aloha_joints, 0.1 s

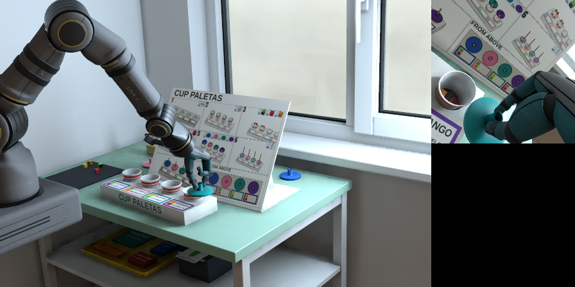R joints 56 36 30 118 31 -5 -56, 477 -177 99, 0 0 -100, 98 -20 0, 4, tips 13 27 105, 13 50 105, 6 37 57. Torso joints 569. Base. Camera -589 -1165 640, 72 63 -29, 64 -76 -6
[0.982, 0.620, 0.529, 2.055, 0.537, -0.079, -0.979, 0.05, 0.013, 0.027, 0.105, 0.013, 0.050, 0.105, 0.006, 0.037, 0.057, 0.569, 0.000, 0.000, 0.000]

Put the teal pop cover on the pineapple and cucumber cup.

[0.769, 0.541, 0.474, 2.099, 0.615, -0.092, -0.932, 0.00, 0.013, 0.032, 0.103, 0.014, 0.045, 0.104, 0.006, 0.037, 0.057, 0.569, 0.000, 0.000, 0.000]
